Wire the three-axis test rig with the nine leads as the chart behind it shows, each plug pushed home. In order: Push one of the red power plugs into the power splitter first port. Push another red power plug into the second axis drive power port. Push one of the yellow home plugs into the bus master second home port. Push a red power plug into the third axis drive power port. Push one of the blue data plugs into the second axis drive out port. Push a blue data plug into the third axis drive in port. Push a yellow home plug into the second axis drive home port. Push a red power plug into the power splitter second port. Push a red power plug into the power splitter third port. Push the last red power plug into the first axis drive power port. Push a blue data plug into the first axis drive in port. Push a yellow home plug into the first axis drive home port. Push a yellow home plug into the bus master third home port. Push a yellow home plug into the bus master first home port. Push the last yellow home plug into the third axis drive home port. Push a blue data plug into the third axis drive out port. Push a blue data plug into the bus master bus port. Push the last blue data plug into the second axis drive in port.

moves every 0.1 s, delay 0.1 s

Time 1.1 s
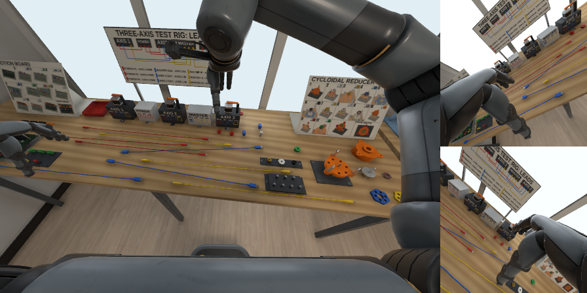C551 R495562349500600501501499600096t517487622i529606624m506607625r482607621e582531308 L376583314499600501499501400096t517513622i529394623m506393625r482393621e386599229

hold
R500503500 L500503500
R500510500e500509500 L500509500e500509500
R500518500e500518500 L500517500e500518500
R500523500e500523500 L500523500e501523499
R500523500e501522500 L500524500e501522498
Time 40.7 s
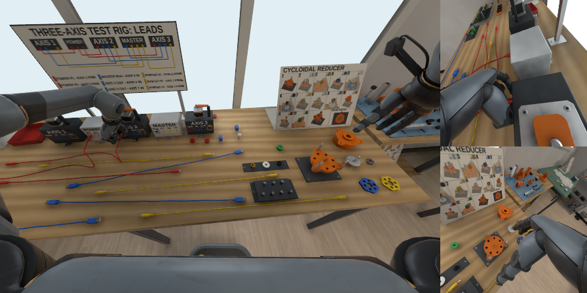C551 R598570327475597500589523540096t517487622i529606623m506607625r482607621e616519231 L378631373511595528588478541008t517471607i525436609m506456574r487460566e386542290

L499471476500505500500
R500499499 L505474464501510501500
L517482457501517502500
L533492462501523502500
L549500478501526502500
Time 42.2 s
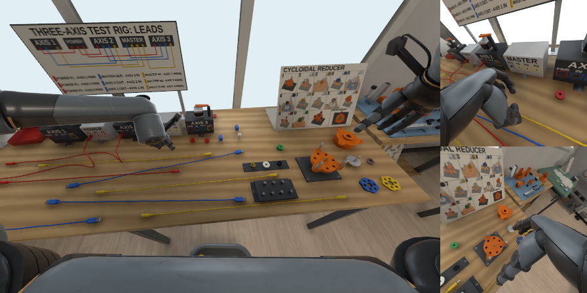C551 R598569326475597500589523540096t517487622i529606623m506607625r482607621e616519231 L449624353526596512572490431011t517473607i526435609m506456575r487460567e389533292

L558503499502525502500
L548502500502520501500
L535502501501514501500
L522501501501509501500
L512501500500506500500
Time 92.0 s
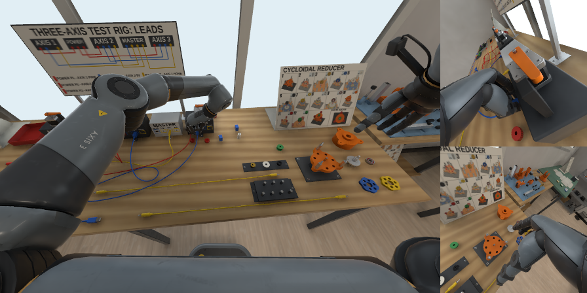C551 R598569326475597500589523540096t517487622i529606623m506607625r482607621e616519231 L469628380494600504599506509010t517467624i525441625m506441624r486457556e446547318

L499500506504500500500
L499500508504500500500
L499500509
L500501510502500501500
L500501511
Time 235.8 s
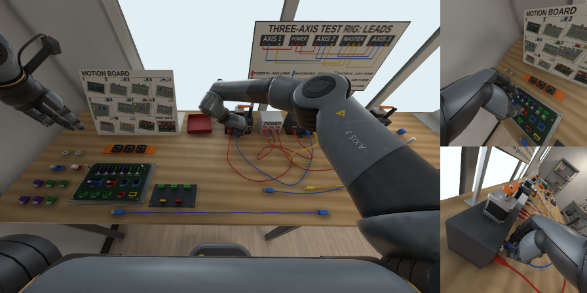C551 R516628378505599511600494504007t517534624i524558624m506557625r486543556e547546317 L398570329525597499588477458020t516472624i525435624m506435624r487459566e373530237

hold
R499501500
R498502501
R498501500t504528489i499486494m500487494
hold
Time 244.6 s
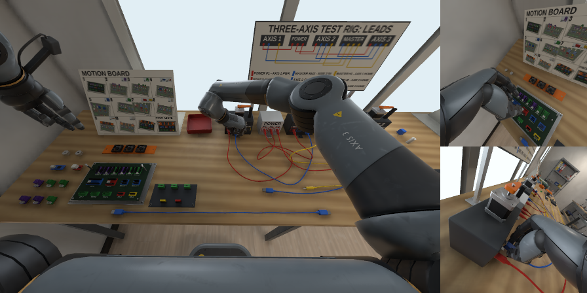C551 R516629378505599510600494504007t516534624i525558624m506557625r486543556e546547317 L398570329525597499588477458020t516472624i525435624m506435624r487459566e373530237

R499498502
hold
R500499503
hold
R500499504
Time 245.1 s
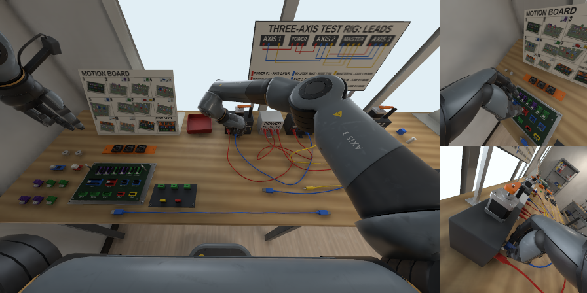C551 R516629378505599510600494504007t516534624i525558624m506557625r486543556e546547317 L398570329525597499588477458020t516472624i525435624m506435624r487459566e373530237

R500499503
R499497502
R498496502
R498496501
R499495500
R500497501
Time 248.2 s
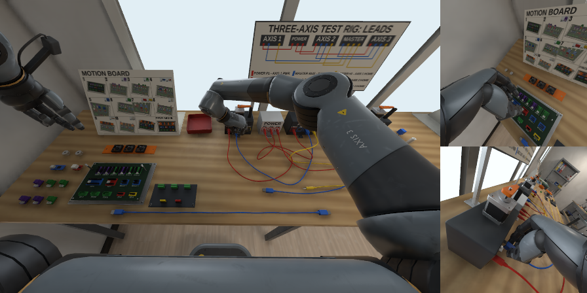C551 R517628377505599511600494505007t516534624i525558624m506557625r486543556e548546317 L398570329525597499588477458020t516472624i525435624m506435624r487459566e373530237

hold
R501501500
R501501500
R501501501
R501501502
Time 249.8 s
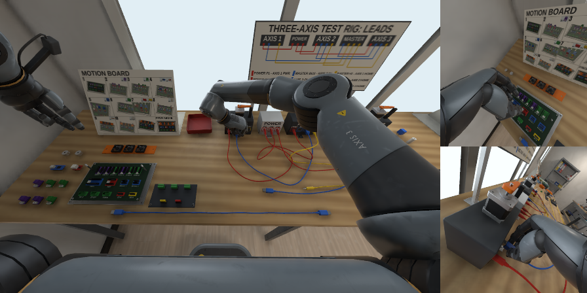C551 R517629377505599511600494505007t516534624i524558624m506557625r486543556e548547317 L398570329525597499588477458020t516472624i525435624m506435624r487459566e373530237

R500499502
hold
hold
R501499498
R501499492500501501500
R500498482
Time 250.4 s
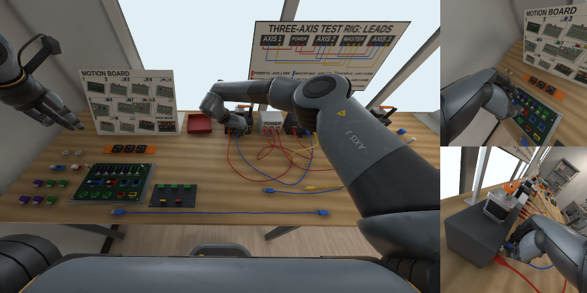C551 R517629377505599511600494504007t517534625i525558624m506557625r486543556e549546317 L398570329525597499588477458020t516472624i525435624m506435624r487459566e373530237

R499495472t504529488
R499492467
R500489465
R500490464
R499492466
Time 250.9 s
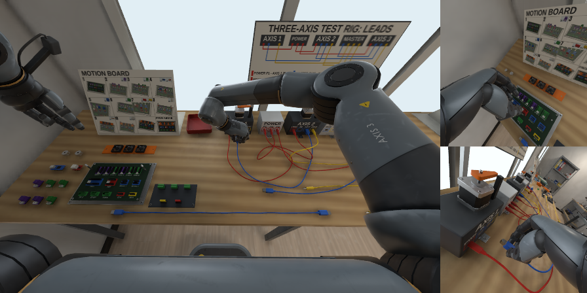C551 R517625361504599511600495504007t517534624i525558624m506557625r486543556e557539316 L398570329525597499588477458020t516472624i525435624m506435624r487459566e373530237

R497494479498504499500
R496496492496508499500
R495497498494509500500
R496497500494509500500
hold
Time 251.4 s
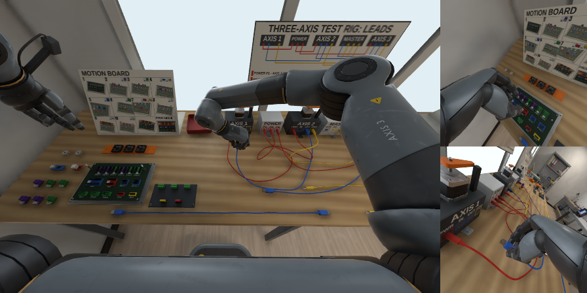C551 R516623353506600505600495494007t517534624i525558624m506557625r486543556e556539316 L398570329525597499588477458020t516472624i525435624m506435624r487459566e373530237

hold
hold
hold
hold
R501501502500500505500t504527489i499487495
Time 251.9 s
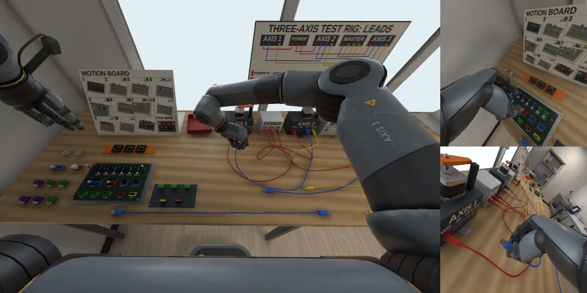C551 R515622353506600503599494491007t517534624i525558624m506557625r486543556e556540317 L398570329525597499588477458020t516472624i525435624m506435624r487459566e373530237

R503503503500500510500t503525490i499488495m500489495
R505505504500500514500t503523492i499489496m500490496
R506506505500501517500t503522492m500491496
R506506507500501518500t503521493i499490497
R506507507500500518500t503520493
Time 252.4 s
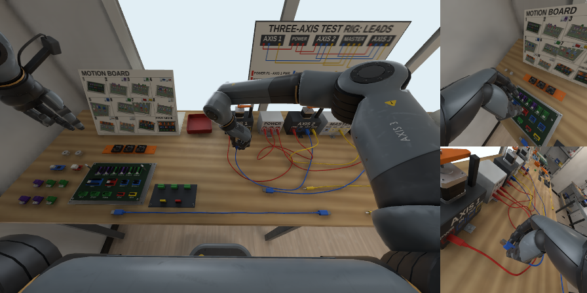C551 R516625355483599503598517490008t516534624i525559624m506558626r486543556e569541314 L398570329525597499588477458020t516472624i525435624m506435624r487459566e373530237

R505507506500499519500m500491496
R505508506500500518500t502519493
R505512505501500514500
R503517503501500510500
R501516501500500505500
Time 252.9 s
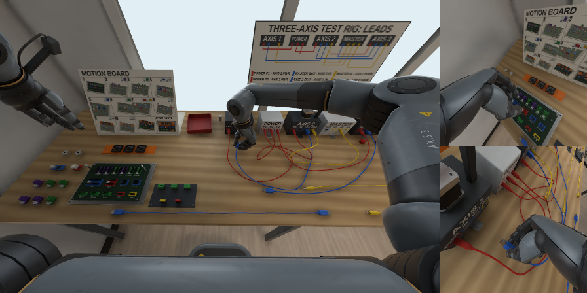C551 R518630359455589504589545491008t516534624i525558625m506558626r486543556e582546310 L398570329525597499588477458020t516472624i525435624m506435624r487459566e373530237

R500511501
R500506500
hold
hold
hold
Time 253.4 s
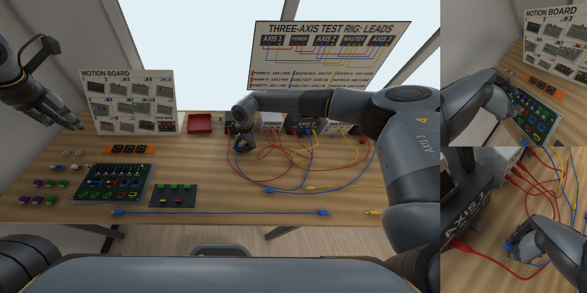C551 R518634359453588504588547491008t516534624i525558625m506558626r486543556e583548310 L398570329525597499588477458020t516472624i525435624m506435624r487459566e373530237

R500500500
R500502500
R500503500
R500504500
R500503500
R500503500
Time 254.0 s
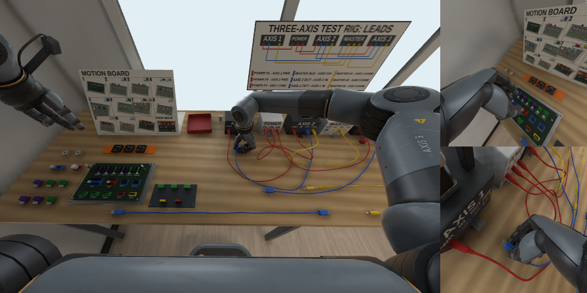C551 R518635359453588504588547491008t516534624i525558625m506558626r486543556e582548310 L398570329525597499588477458020t516472624i525435624m506435624r487459566e373530237

R500503500t503519494i500491496m500492496
R500500500
Rt503519494
hold
hold
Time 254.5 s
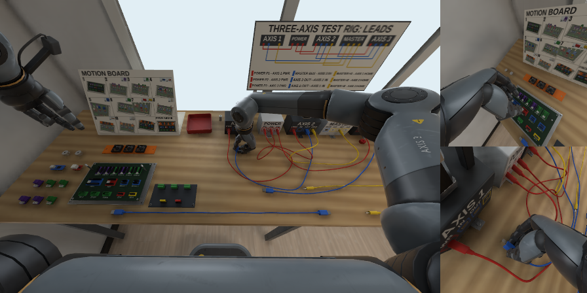C551 R518636359453588504588547491008t516534624i525558624m506558626r486543556e582549310 L398570329525597499588477458020t516472624i525435624m506435624r487459566e373530237

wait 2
R501499499t502516495i500492497m500493497
R502498499500500498500t501507498i500497499m500497499
R503498499500500495500t500499500i500501500m500501500
R502499500500500493500i500501500m500501500
R503499500500500492500t500498500i500502500m500502500
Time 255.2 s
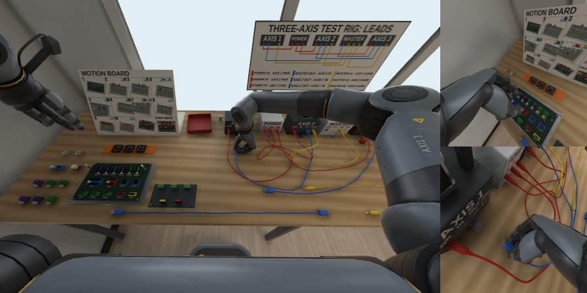C551 R519635359457590503590543491011t516532624i525560624m506559626r486543556e580548311 L398570329525597499588477458020t516472624i525435624m506435624r487459566e373530237

R504500500500500492500t500498500i500502500m500502500
R505500500500500493500t500495500i500504500m500505500
R507499500500500495500t500496499i501505500m500505499r500498504
R508499500t501498499r500499505
R508499500t501500499i500501500m500501499r500499505
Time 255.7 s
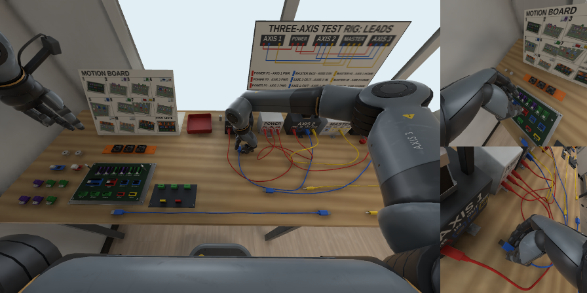C551 R522635359468595503594532491020t516528624i525565624m506564625r487542558e578546312 L398570329525597499588477458020t516472624i525435624m506435624r487459566e373530237

R505496500500500499500r500499506
R502491499500500498500t500501500
R498484497500500495500r500499504
R495480495500500491500
R492480493500500487500
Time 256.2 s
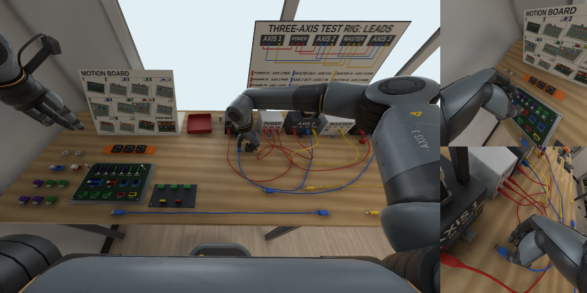C551 R523630358473596504596527491020t517529623i525565624m506565625r487541566e576542312 L398570329525597499588477458020t516472624i525435624m506435624r487459566e373530237

R491484492500500485500r500500501
R490486491500500484500
R491487491500500485500
R492489493500500488500
R494492494499500491500
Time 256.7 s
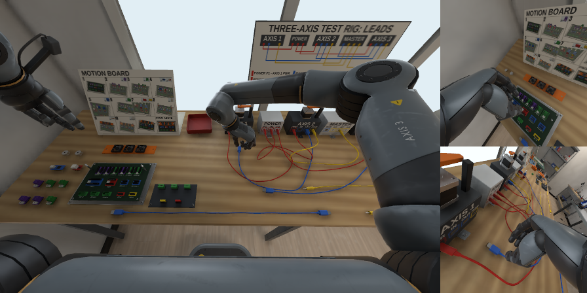C551 R520622353499600504600501491019t517529624i525565624m506565625r487541567e563539316 L398570329525597499588477458020t516472624i525435624m506435624r487459566e373530237

R497496497499500495500
R500499499
R501500500
hold
hold
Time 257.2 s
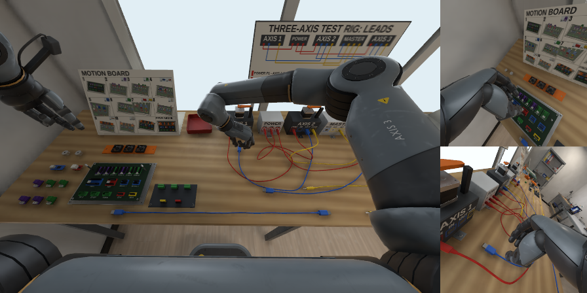C551 R519620352506600503599495491019t517529624i525565624m506565625r487541567e560538316 L398570329525597499588477458020t516472624i525435624m506435624r487459566e373530237

hold
R501507504500502500500t500497500i500503500m500503500
R502515508500505500500
R502522511500506500500t500497500m500503500
R502524512500506500500
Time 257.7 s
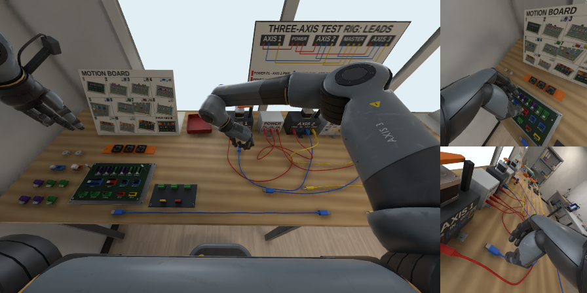C551 R519626355506600502599495485025t517526624i525567624m506567625r487541567e558543317 L398570329525597499588477458020t516472624i525435624m506435624r487459566e373530237

R502525510500505500500
R502524508501504500500
R501518504
R500510501
hold
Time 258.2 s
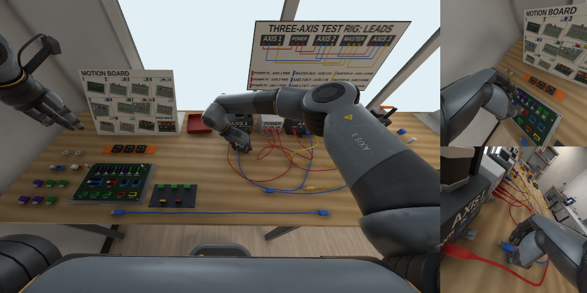C551 R520636359506600502598495479026t517526623i525568624m506568625r487541567e554550317 L398570329525597499588477458020t516472624i525435624m506435624r487459566e373530237

R501501500
hold
hold
Rt500503500i500498500m500497500
Rt500505500i500496500m500494500
hold
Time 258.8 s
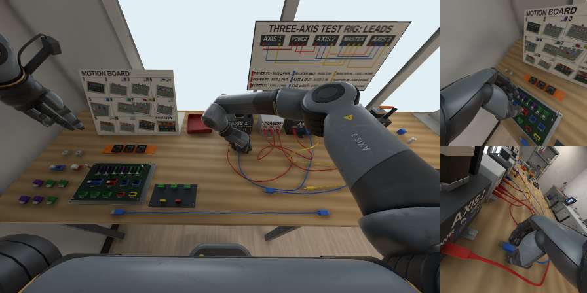C551 R520636359506600503598495479023t517527624i525566624m506566625r487541567e554550317 L398570329525597499588477458020t516472624i525435624m506435624r487459566e373530237

Rt500505500i500496500m500494500
Rt500505500i500496500m500494500
Rt500505500i500496500m500494500
R501501500t500504499i500496500m500499499
Rt500501499i500496500m500500499
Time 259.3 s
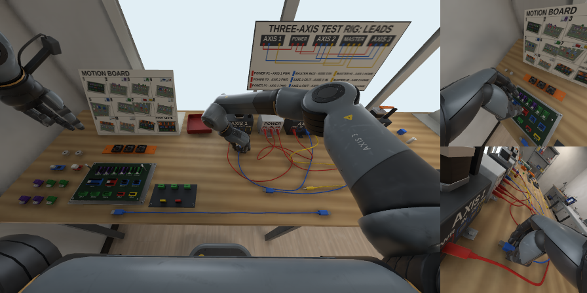C551 R520636359506600503598495479014t516530624i525560624m506559626r487541567e554550317 L398570329525597499588477458020t516472624i525435624m506435624r487459566e373530237

Ri500496500
Rt501507499i500499500m500496499
Rt502517496i500495498m500491497r500500498
Rt503527491i499491496m500488495r500500497
Rt503528490i499488495m500487494
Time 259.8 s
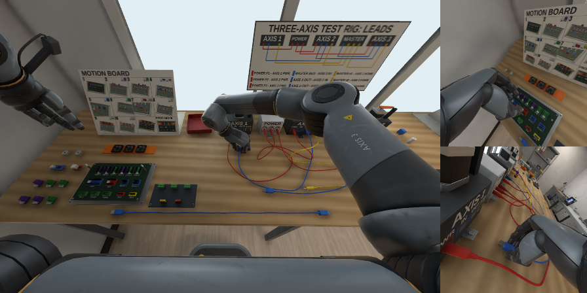C551 R520636359506600503598495479011t517532624i525559625m506559625r487541565e554550317 L398570329525597499588477458020t516472624i525435624m506435624r487459566e373530237

Rm500487494r500500497
R501501500i499487495r500500497
R501502500
Rr500500497
hold
hold
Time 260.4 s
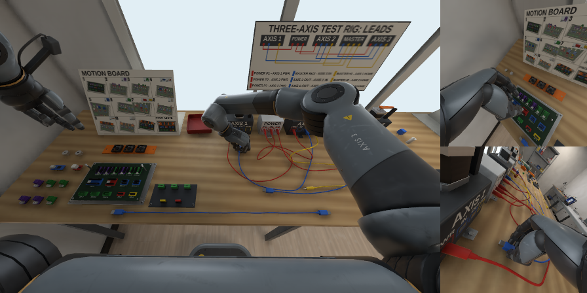C551 R520636359506600503598495479010t516533624i525559624m506558625r487541560e554550317 L398570329525597499588477458020t516472624i525435624m506435624r487459566e373530237

Rr500501497
hold
hold
R501500500t504528489m500486493r500501499
R500496499
R497488496500498500500t503525490i499488495m500487494r500501499
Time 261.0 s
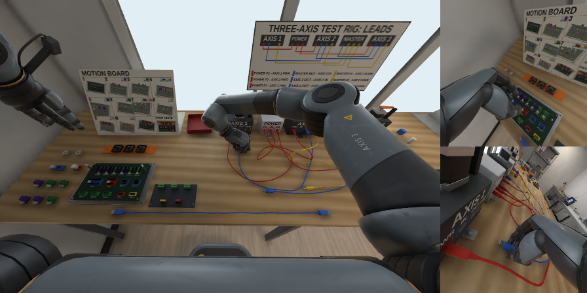C551 R520636359506600503598495479010t516533624i525559624m506558625r487542557e554550317 L398570329525597499588477458020t516472624i525435624m506435624r487459566e373530237

R494481492500496500500t503520493i499490496m500489495
R491475487500494500500
R490472485500493500500
R492478489499494500500t502521492i499489496
R495487493t503524491i499488496m500487494
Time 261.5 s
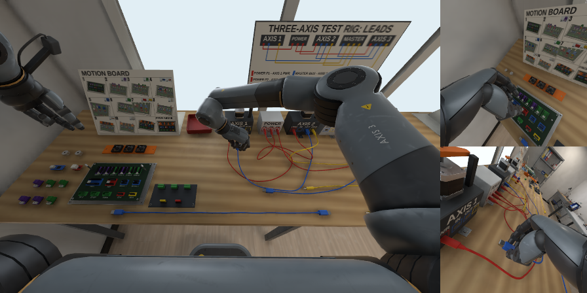C551 R516624353505600503599495490010t517533624i525559624m506559625r486543556e557541317 L398570329525597499588477458020t516472624i525435624m506435624r487459566e373530237

R498494497500499500500t503523492m500488495
R500498499500499500500t502520493i499490496m500489495
hold
R500500500
hold
